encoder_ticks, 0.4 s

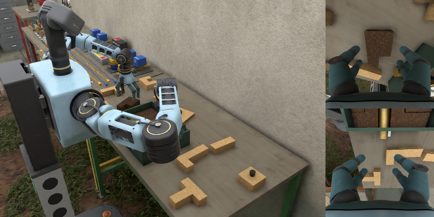R joints 117 77 -111 137 -83 90 -121, 336 -257 955, 0 -2 -100, 100 1 0, 61, tips 19 -39 131, 19 39 131, -19 39 131, -19 -38 132. L joints 113 63 -124 117 -87 73 -14, 419 261 881, 0 0 -100, 42 -91 0, 84, tips 19 50 131, 19 -50 131, -19 -51 131, -19 50 131. Torso joints 658. Base. Camera -166 -1022 1660, 45 72 -53, 84 -55 -3
3377,2928,783,3611,1100,3074,666,61,19,-39,131,19,39,131,-19,39,131,-19,-38,132,3334,2765,632,3383,1057,2877,1884,84,19,50,131,19,-50,131,-19,-51,131,-19,50,131,658,0,0,2048

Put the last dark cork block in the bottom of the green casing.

3378,3073,806,3552,1078,3138,477,61,19,-39,131,19,39,131,-19,39,131,-19,-39,132,3333,2764,632,3382,1057,2877,1883,84,19,50,131,19,-51,131,-19,-51,131,-19,50,131,658,0,0,2048
